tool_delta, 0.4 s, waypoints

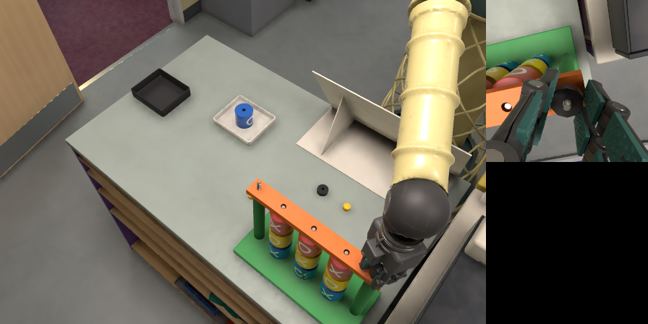R 225 775 297, 0 100 0, 33 0 -95, 28. Camera 1045, -3 82 57, 100 3 0

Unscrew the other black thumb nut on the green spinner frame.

R500500499500500450510
